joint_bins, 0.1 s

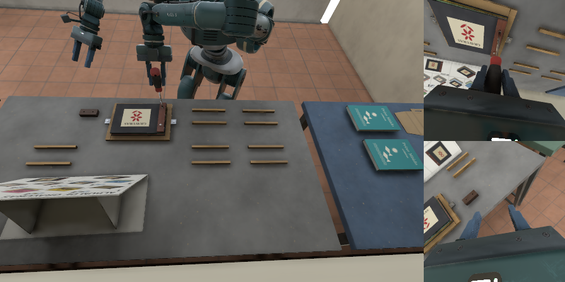R joints 80 91 -82 132 55 -56 -129, 451 -358 997, 70 0 -71, 1 -100 0, 60. L joints 122 6 -104 107 94 -91 129, 411 12 1051, 43 27 -86, -54 84 0, 33. Torso joints 379. Base. Camera 814 436 1583, -48 -21 -85, -51 86 7

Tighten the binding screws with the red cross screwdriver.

128 128 128 128 127 128 128 139 129 133 127 135 123 136 116 1 129 128 128 128
